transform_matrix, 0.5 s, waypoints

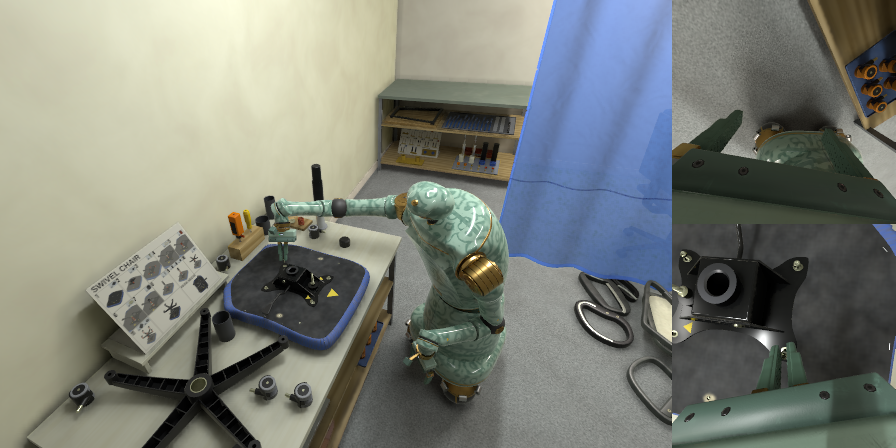R 751 -304 754, 19 39 -90, 90 -44 0, 10. L 365 195 428, -1 -15 -99, -8 -98 15, 110. Base. Camera 941 913 1745, -28 -78 -57, -93 37 -5
right matrix: 0.393 0.899 0.192 0.751 0.812 -0.437 0.387 -0.304 0.432 0.003 -0.902 0.754; gripper: 0.010
left matrix: 0.997 -0.082 -0.011 0.365 -0.082 -0.985 -0.154 0.195 0.001 0.154 -0.988 0.428; gripper: 0.110
base: 0.000 0.000 0.000

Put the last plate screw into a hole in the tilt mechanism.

right matrix: 0.372 0.898 0.236 0.751 0.826 -0.436 0.358 -0.302 0.425 0.062 -0.903 0.743; gripper: 0.008
